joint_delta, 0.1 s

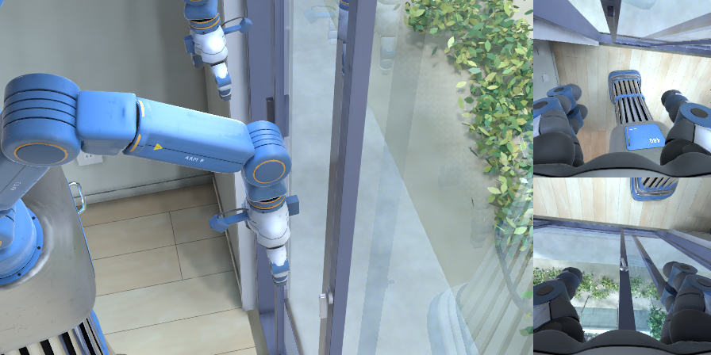R joints 17 18 0 99 -22 57 -90, 446 -360 1265, 4 1 -100, 11 99 1, 95, tips 0 -60 116, 15 58 118, -15 58 118. L joints -10 34 0 96 -21 50 114, 512 107 1226, 7 -8 -99, 1 -100 8, 95, tips 0 60 116, 15 -58 118, -15 -58 118. Torso joints 404. Camera 153 -1141 2367, 23 62 -75, 93 -36 -1

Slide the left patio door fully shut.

R495497490533507440571480t500511500i500489500m500489500 L536496514544521388480480t500489500i500511500m500511500
